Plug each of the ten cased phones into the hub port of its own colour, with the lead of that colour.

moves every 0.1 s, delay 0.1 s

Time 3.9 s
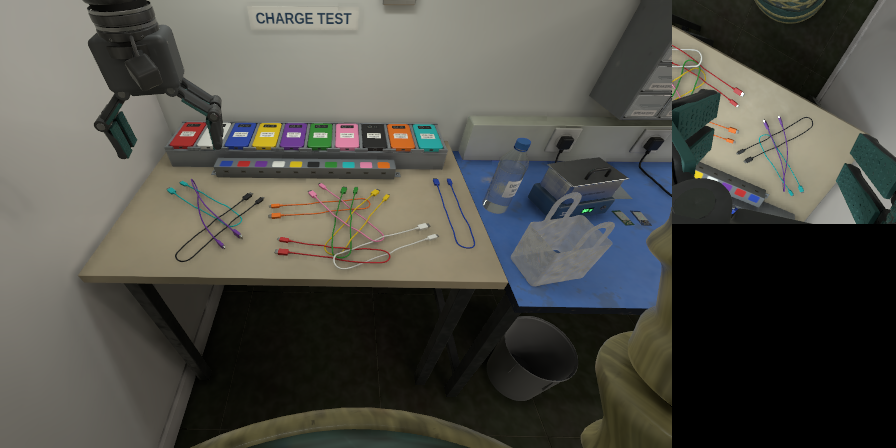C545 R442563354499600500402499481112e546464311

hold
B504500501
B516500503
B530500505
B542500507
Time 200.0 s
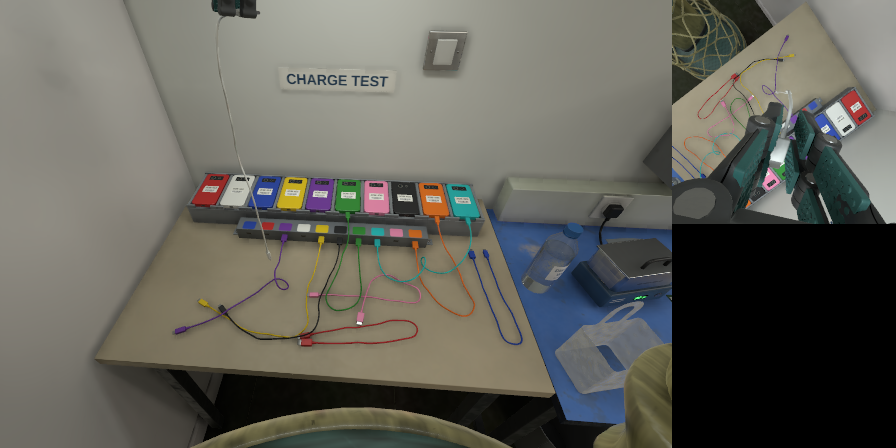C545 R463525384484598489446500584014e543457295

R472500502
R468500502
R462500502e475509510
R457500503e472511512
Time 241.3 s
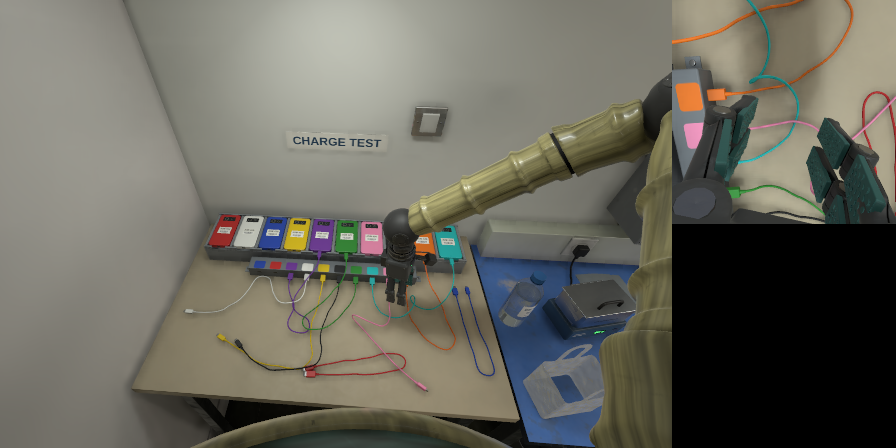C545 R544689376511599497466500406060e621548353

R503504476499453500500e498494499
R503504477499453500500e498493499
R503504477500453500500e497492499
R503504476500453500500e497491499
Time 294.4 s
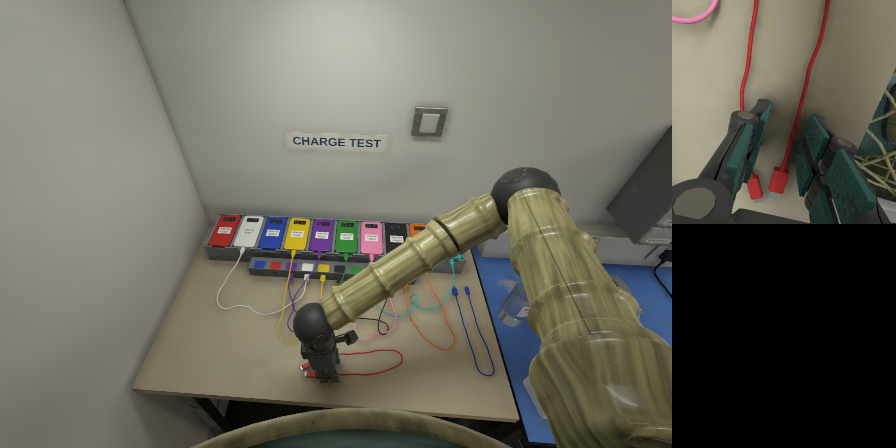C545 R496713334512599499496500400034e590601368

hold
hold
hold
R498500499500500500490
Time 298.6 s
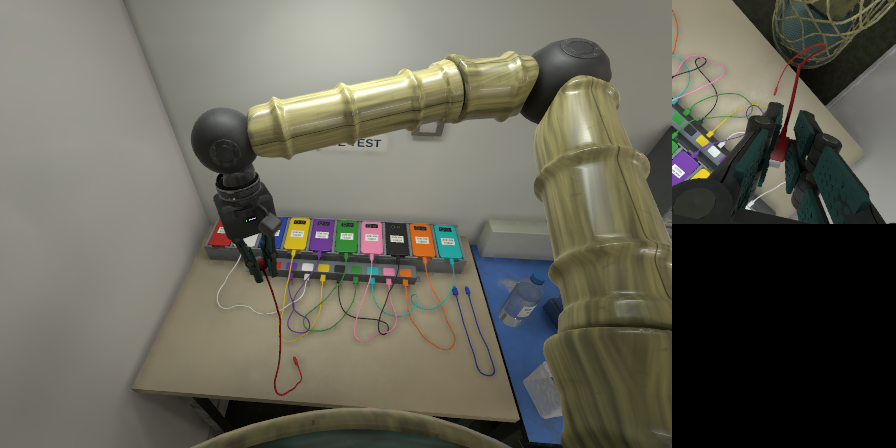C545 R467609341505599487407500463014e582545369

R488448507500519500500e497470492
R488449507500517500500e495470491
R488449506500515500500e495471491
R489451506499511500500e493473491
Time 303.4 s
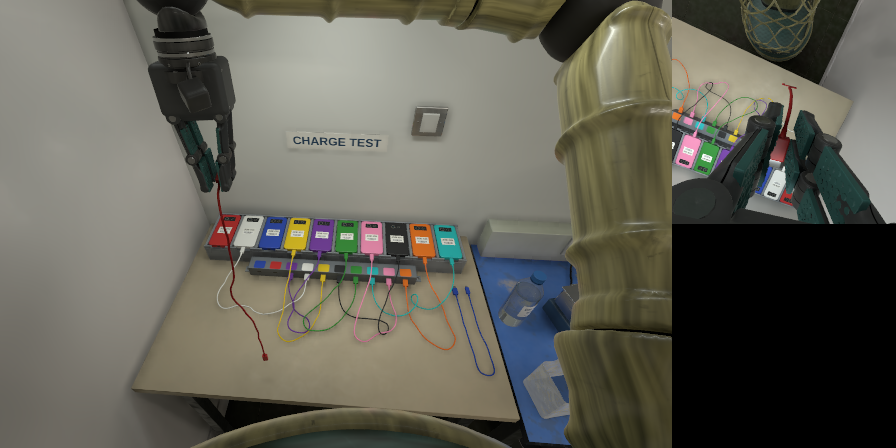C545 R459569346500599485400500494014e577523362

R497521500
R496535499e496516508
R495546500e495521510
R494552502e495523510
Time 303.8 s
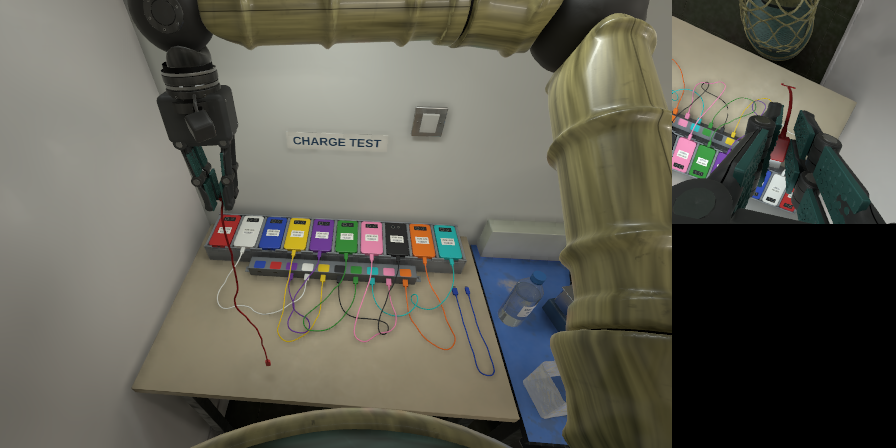C545 R457584346501599485400500495014e576530365

R495553504e494526510
R496553509e495528510
R496552515e496527509
R496549522501500500500e496526508
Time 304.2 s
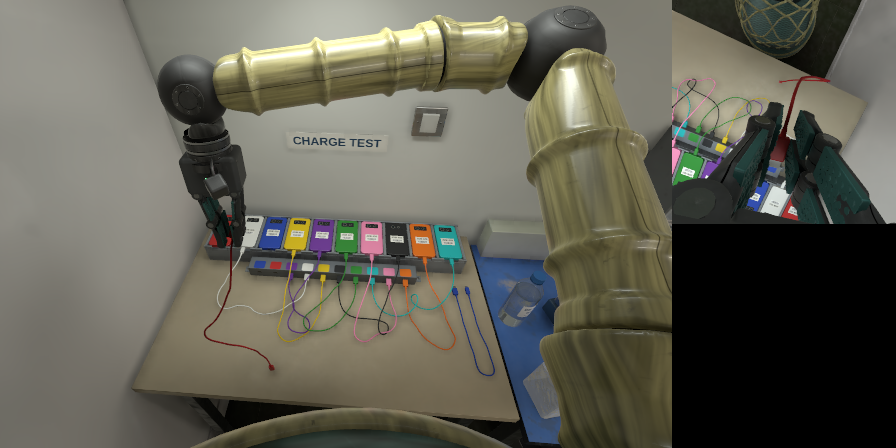C545 R455604350501599485400500494014e574538368

R497546528e497525507
R498544531e498527507
R499543533e499526506
R499543534502500501500e497525505
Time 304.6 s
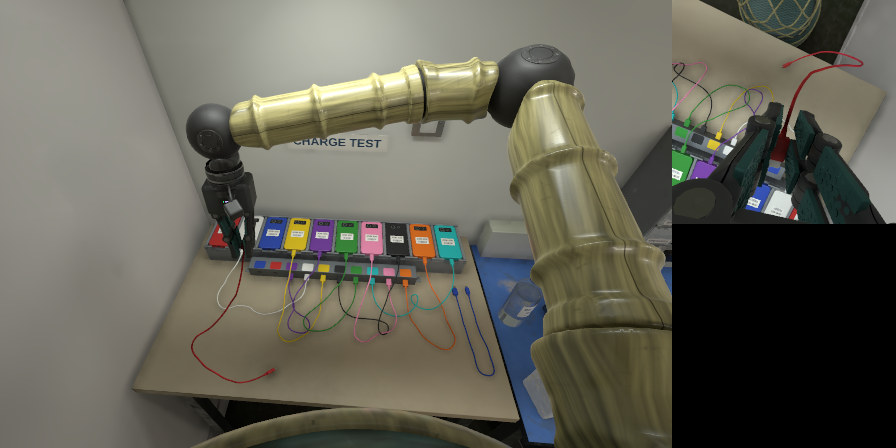C545 R454627364501599485400500495014e572553372

R499543534e496524504
R499543533502502500500e494525504
R498544532501503500500e493525504
R497545530501504500500e493523503
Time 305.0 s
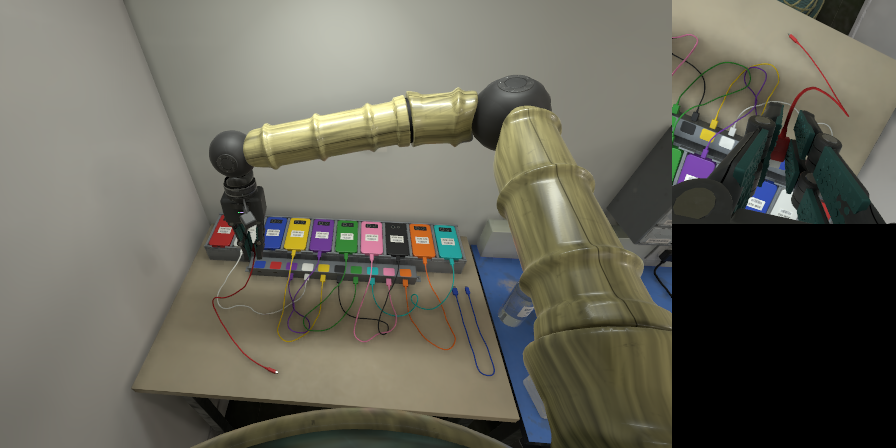C545 R453644377501599486400500496014e570562374

R497547527502505500500e490526503
R496549523502505500500e491527502
R495549521502505501500e488527502
R495551519501505501500e488531501
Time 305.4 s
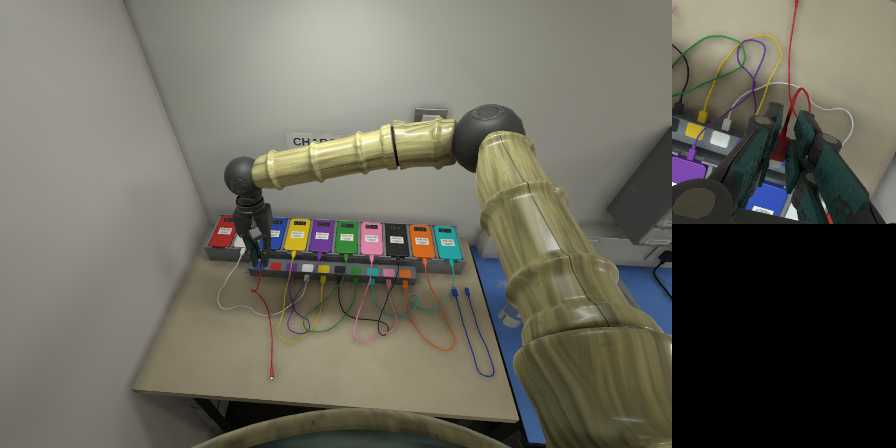C545 R452668389500599487400500504014e565576375

R494550518501504501500e487530500
R496552516e487530499
R497552514502501500500e487529498
R498551510e488531497
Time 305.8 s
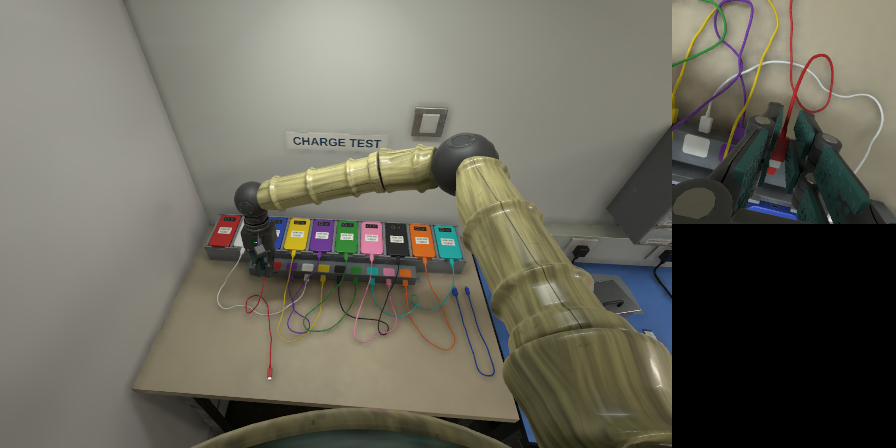C545 R450691396499599488400500508014e558590375

R499548508
R499537505
R500525502
R502512501
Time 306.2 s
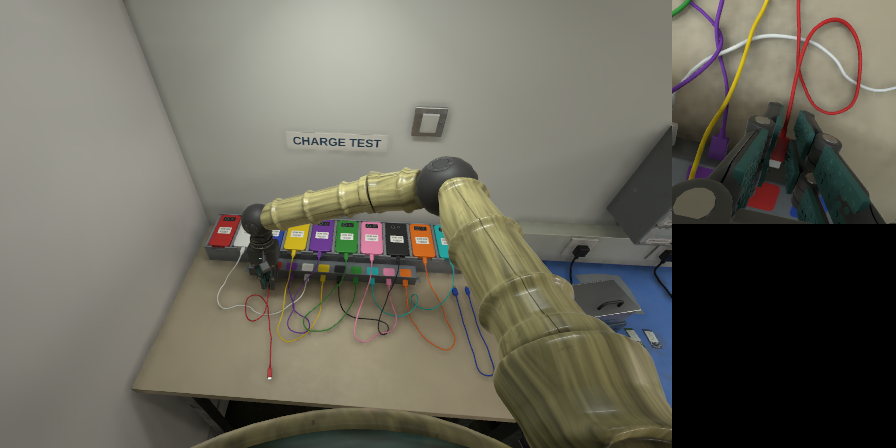C545 R450708398499599488400500508014e554599374

R503503500e504505499
R502499502
R501500503
R500500503
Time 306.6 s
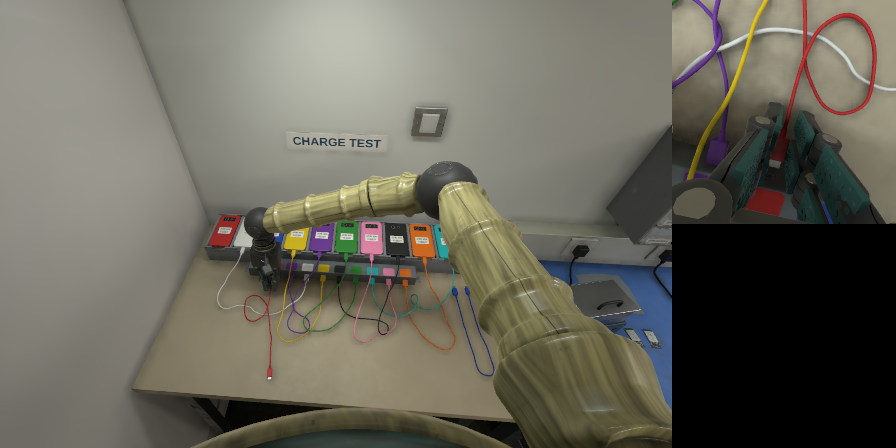C545 R451709399499599489400500508014e555601374

hold
hold
hold
hold
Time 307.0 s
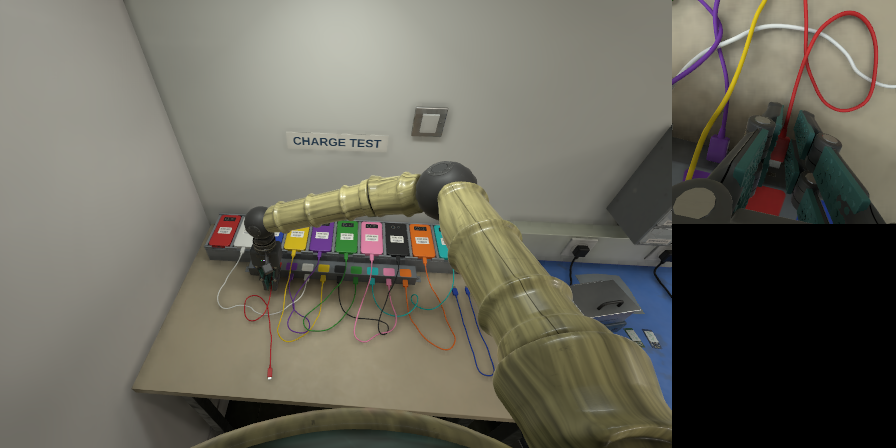C545 R451709400499599489400500508014e554601374

R501498501
R502497502
R502498503
R501499503
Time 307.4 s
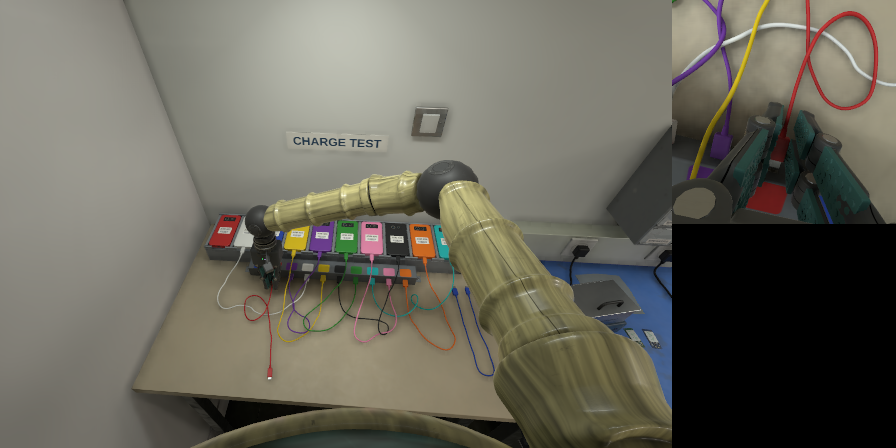C545 R451708401499599489400500508014e555600374

R500500503
R500500502
R500499503
R501499505
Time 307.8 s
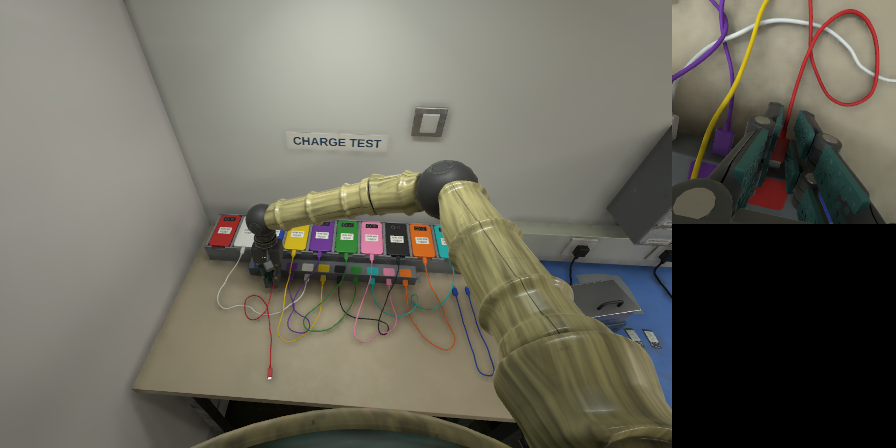C545 R452709402499599488400500508014e555600374

R501499508
R501500510
hold
R501500509
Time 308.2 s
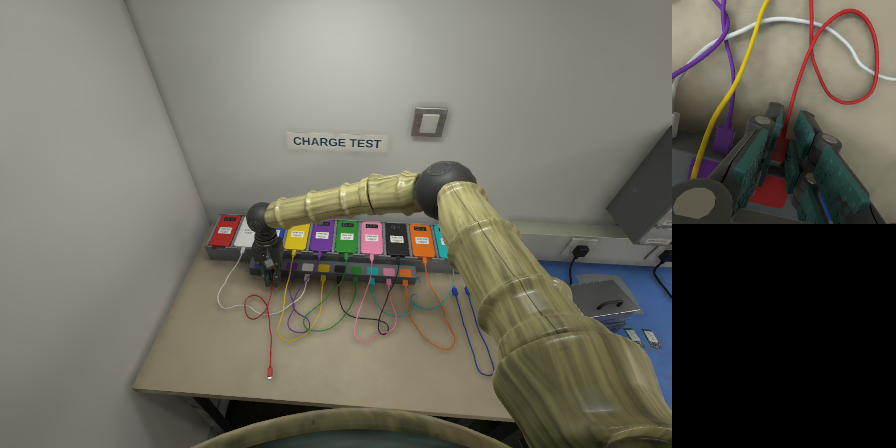C545 R452708403499599487400500508014e554601374

hold
hold
R501500515
R502499521
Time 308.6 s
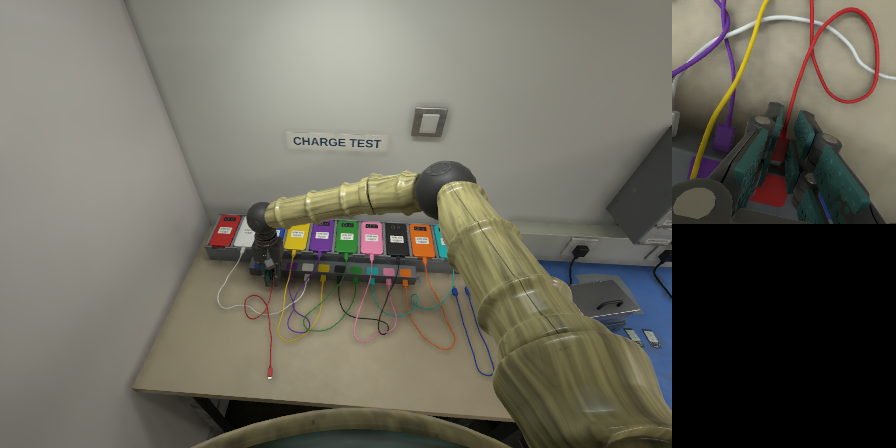C545 R451708403499599486400500508014e554601374

R502500522e499501500
R502500520
R501500511
R501500503504500500512
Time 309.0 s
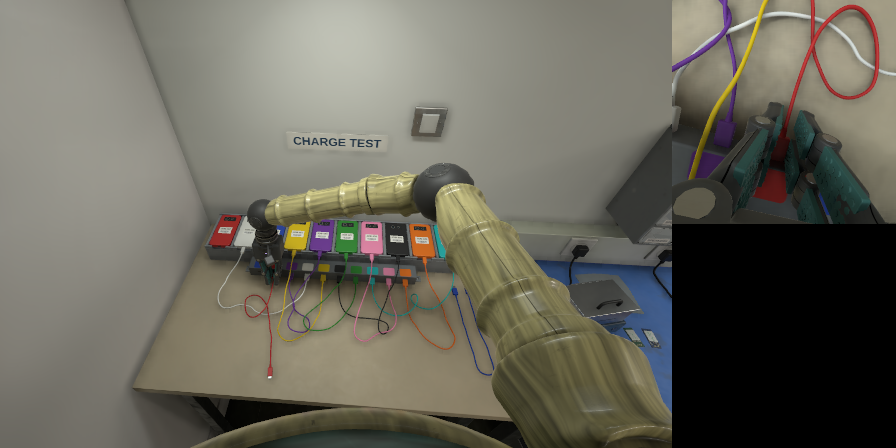C545 R452708405499599485400500508014e553602374

R501500502
R501500502503500500500
hold
hold
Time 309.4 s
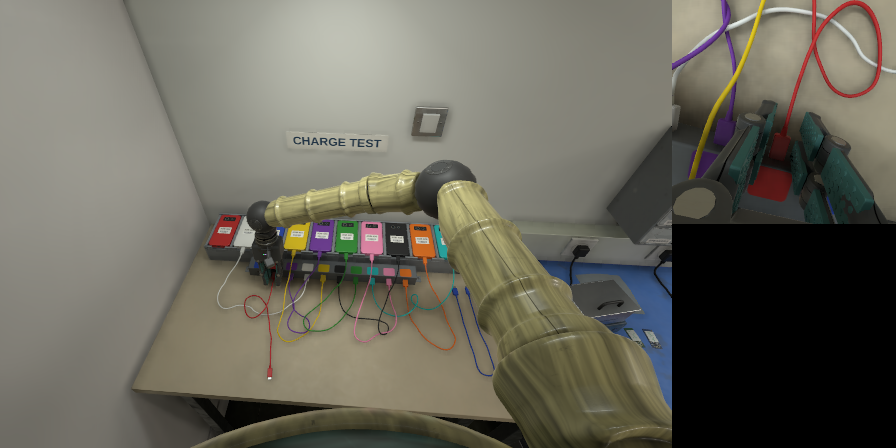C545 R452708404499599488400500508026e554600374

hold
R501490501
R501479501500500500534e505490502
R500465501500496500500e509483502
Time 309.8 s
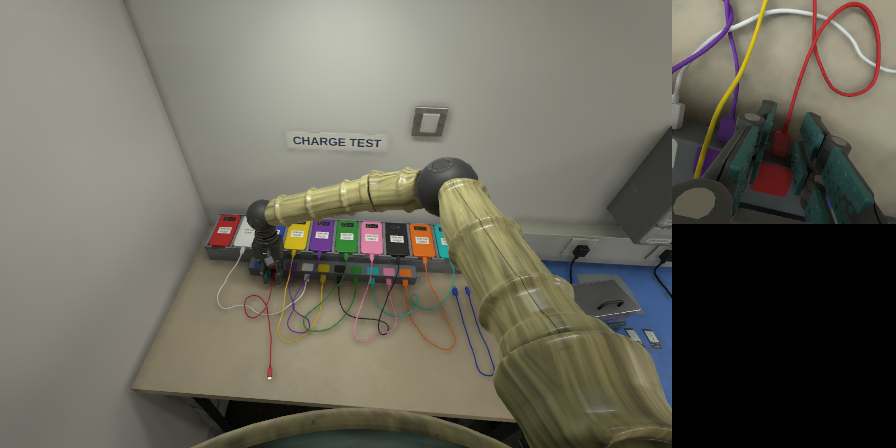C545 R452704404499599488400500508027e555598374

R500457497500489500500e509476503
R500460486500475500500e506475503
R501471474499462500500e504480502
R503486469499455500500e503486501
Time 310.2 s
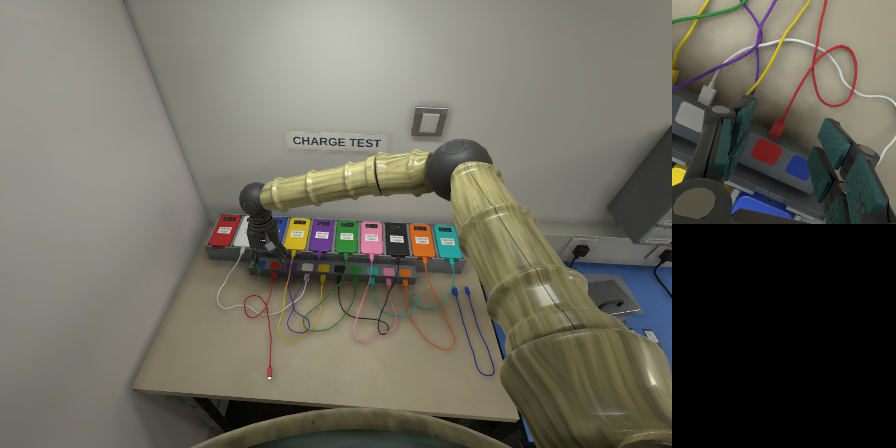C545 R452689400502599489402499481060e558590375

R504499467499454499500e500494500
R503506467499454499500e498499500
R502506469500454500500e497497500
R502506470500454500500e496496501
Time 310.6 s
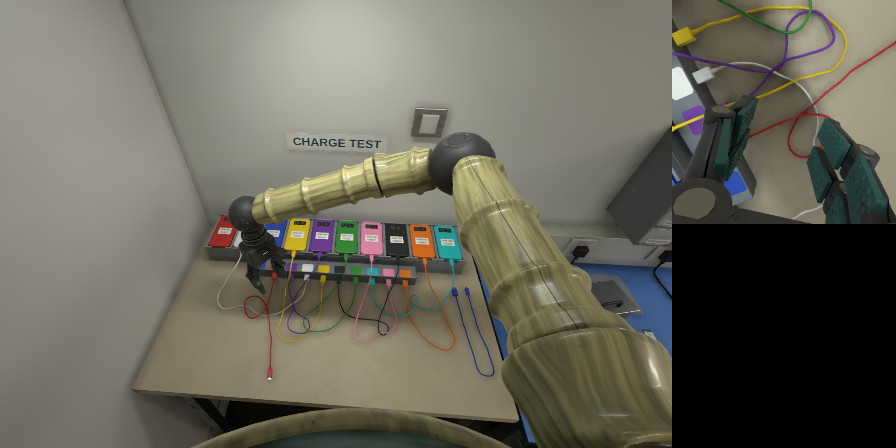C545 R453689386509599493437500422060e558586375

R502504472499455499500e494493501
R503505472499455499500e495496500
R502503473499454500500e496495500
R502506471499454500500e495496500
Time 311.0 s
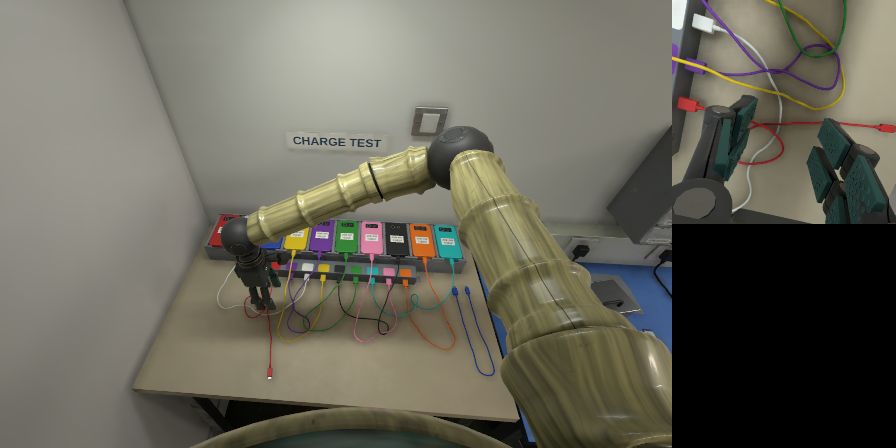C545 R455692372511599501511500401060e556584375

R502507471500455500500e496495501
R502504473500455500500e496491500
R503506470499454499500e494494500
R502505469499455500500e493491500
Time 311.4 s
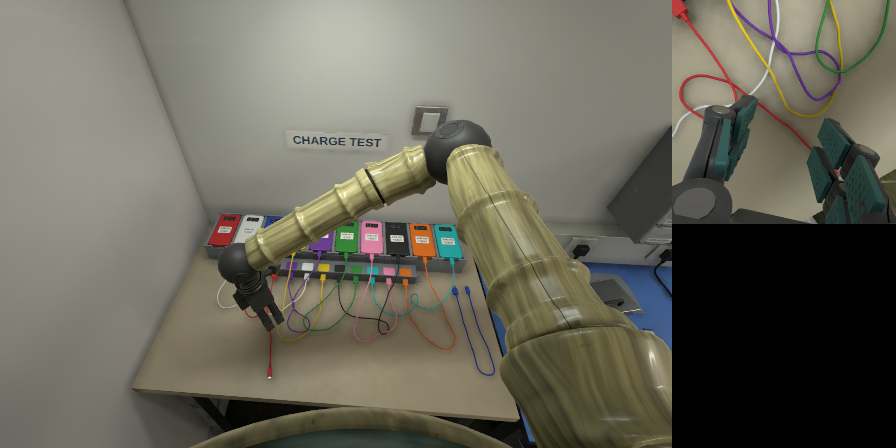C545 R455694360508599509572500431060e554581376

R502510466499455500500e492495500
R502509465500456500500e490495501
R503512463500459500500
R502511469499470500500
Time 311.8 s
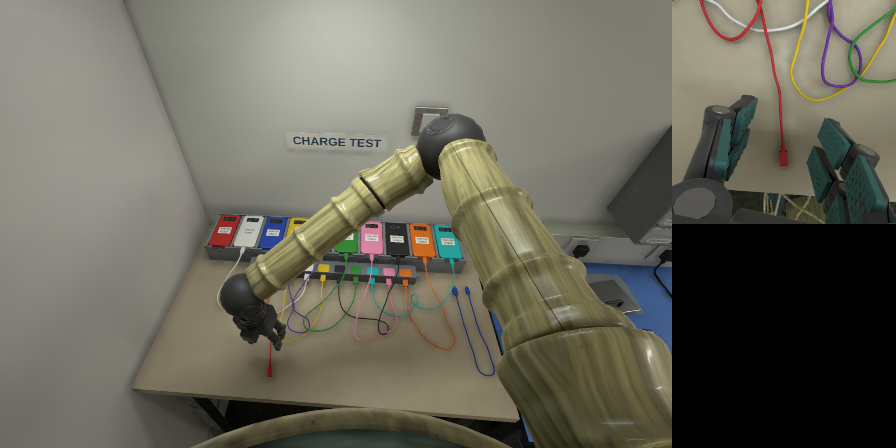C545 R456697346502599512598500483060e551578376

R501509478499483500500
R501505489500493500500
R501502496e503508500
hold
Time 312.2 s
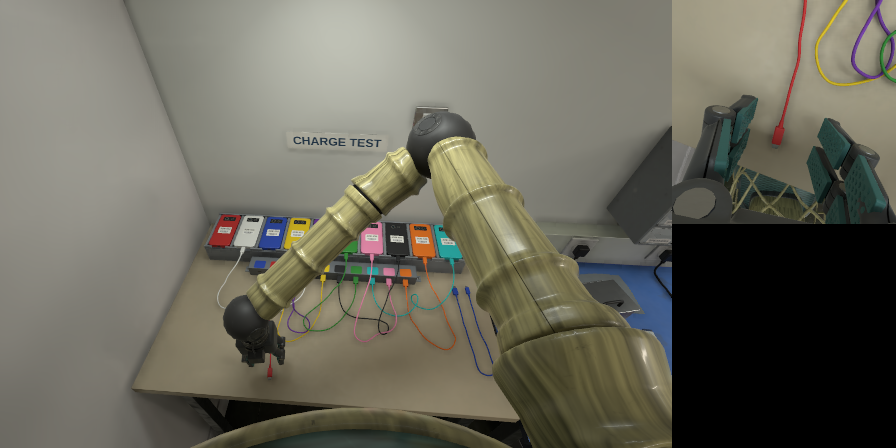C545 R457700338499599512600500506060e547577376

hold
hold
hold
R500506499500500500461
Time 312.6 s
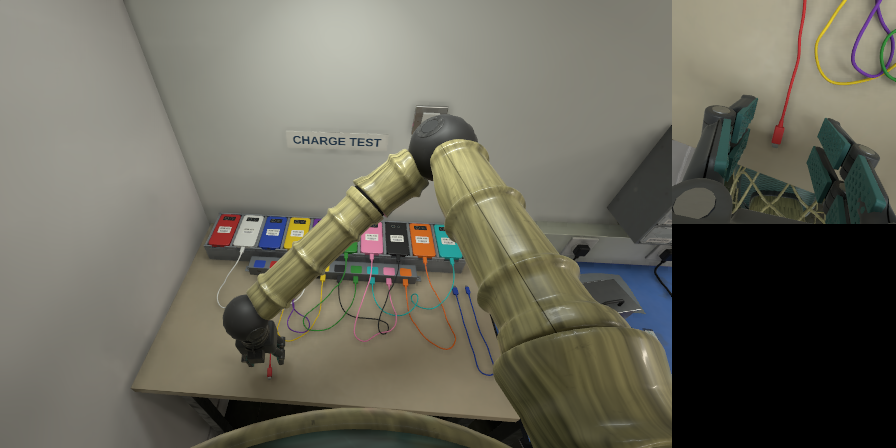C545 R457700338499599512600500506060e548578376

R500513499500499500500
R500518498500498500500
R500520498500498500500e496514499
R500519498e499517499
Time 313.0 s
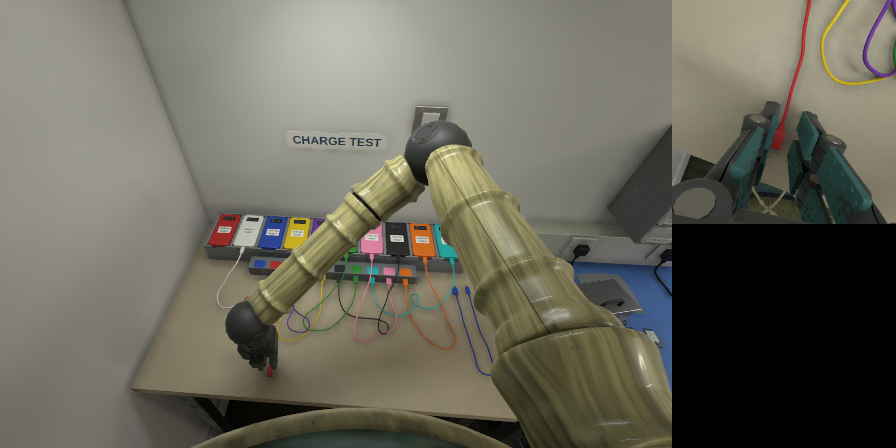C545 R457706337499599512600500508021e546581375

R500516499500499500500
R500512500
R499507500
R500503500
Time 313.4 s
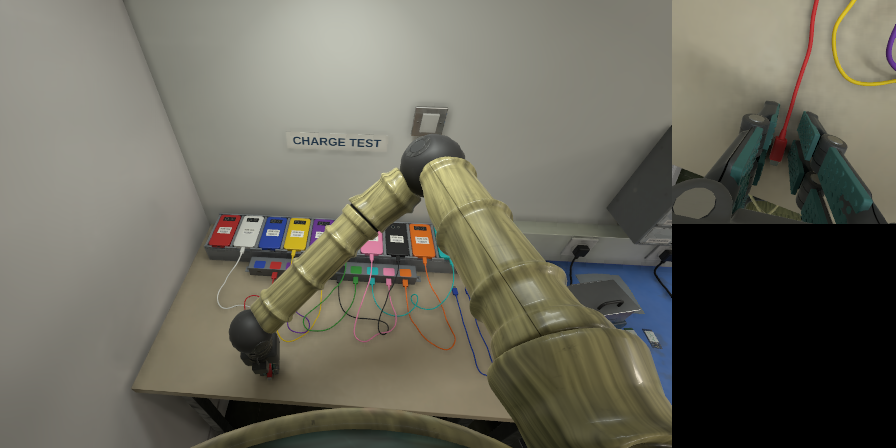C545 R457713337499599512600500509021e545587375

R500501500
R500501500500500500479
hold
hold
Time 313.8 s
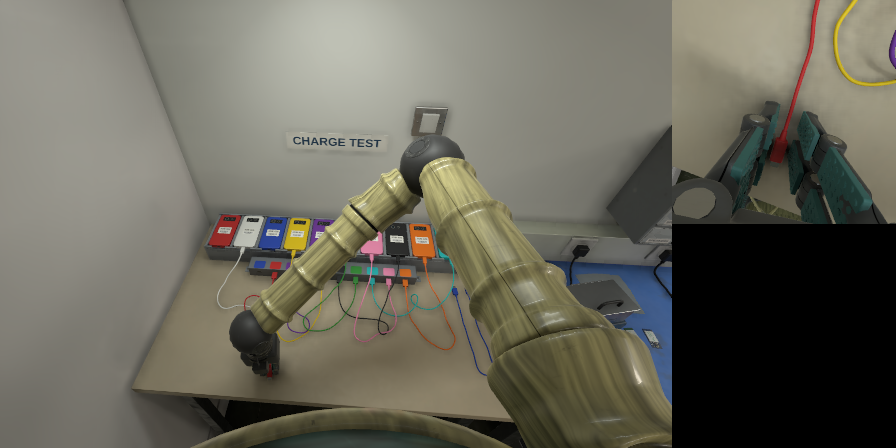C545 R457713337499599512600500509011e545588375

hold
hold
hold
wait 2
R498492500
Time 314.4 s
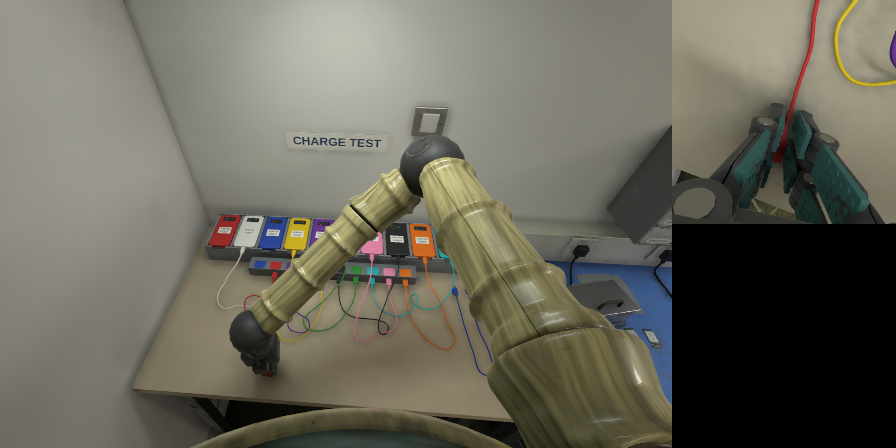C545 R457713337499599512600500509011e545588375

R495482500500501500500e500488501
R488470501500505500500e498483501
R481463502500511500500e493483500
R472460504500522500500e486486499
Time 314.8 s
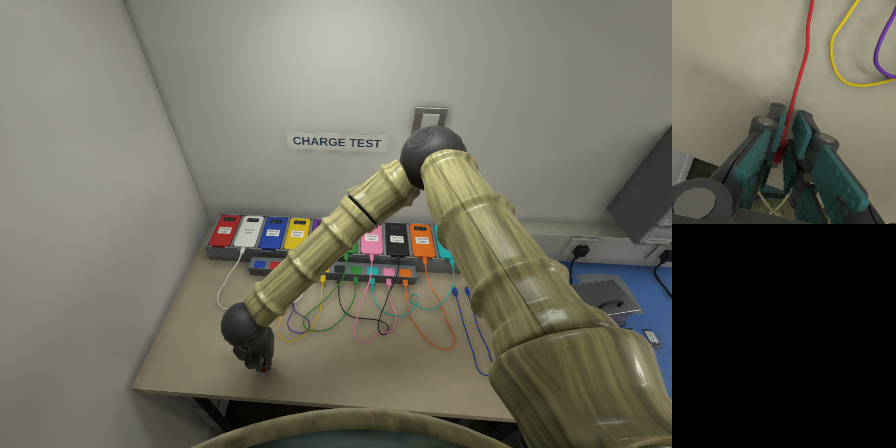C545 R452702338499599512600500501011e544581375

R466462505500532500500e480491498
R463465506500540500500e476496497
R461468506500544500500
R461471506500546500500e474500496
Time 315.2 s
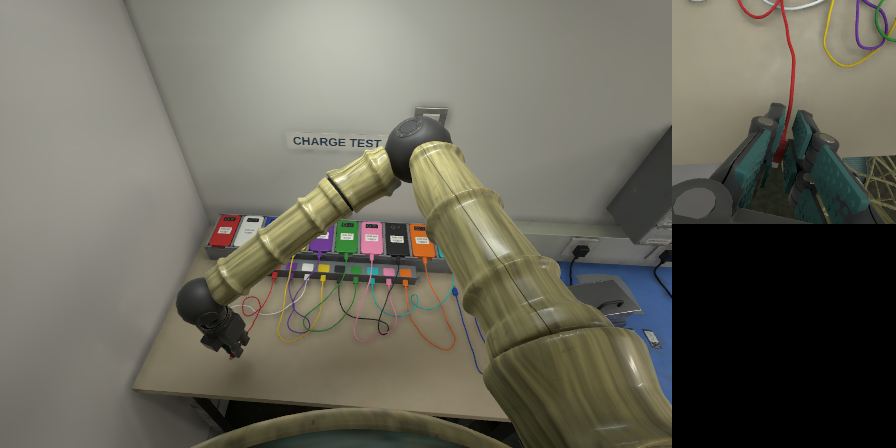C545 R439688340505599510589500453011e537579375

R462473506501546500500e474505495
R464476507501547500500e476503495
R465479509500547500500
R466483513500547501500e480502495
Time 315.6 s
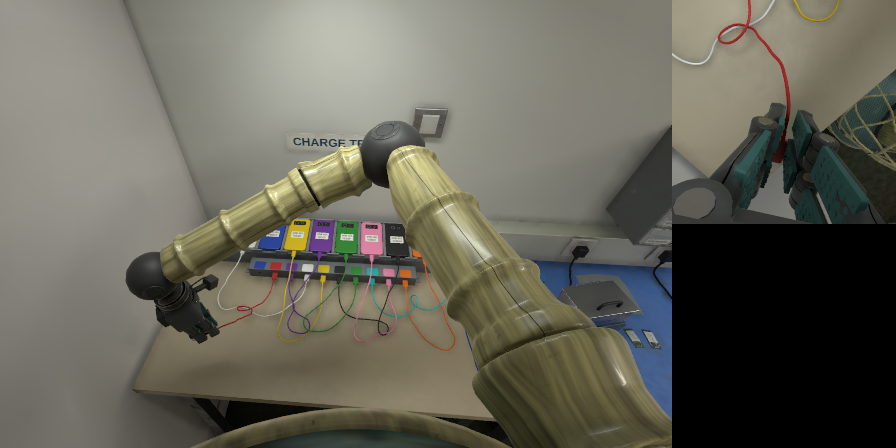C545 R421676344512599503528499404011e523579372

R467484518501546501500e481504495
R470489524501547500500e483505495
R473493529501547500500e488506496
R478500535501547501500e491508497
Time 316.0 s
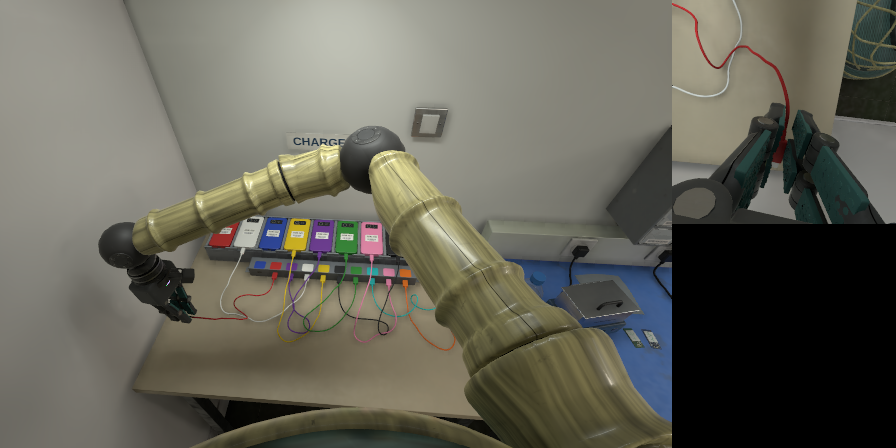C545 R409671352511599495467499406011e517581370

R484506539501547501500e496510499
R489510544501546501500e500511499
R494515545501546501500e502515500
R498518547502544500500e502513500
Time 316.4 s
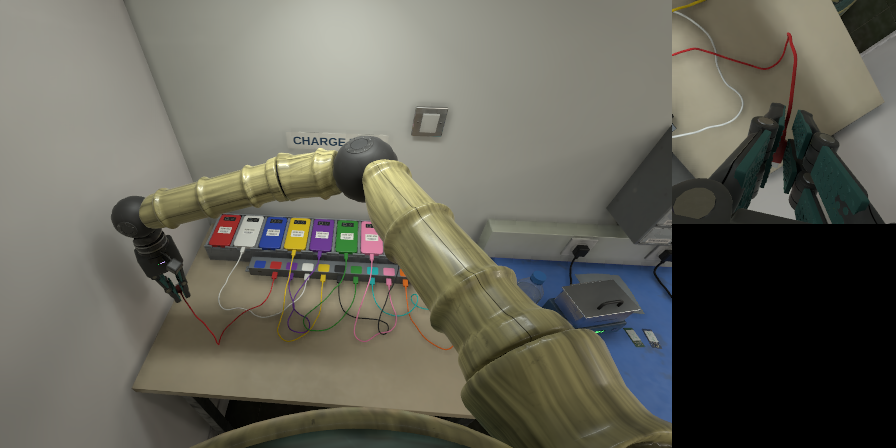C545 R402674372505599489409500458011e514587369

R501524547501539500500e503517499
R502521548501531501500e499515499
R503522548502523501500e497516497
R503525547502512500500e490519494
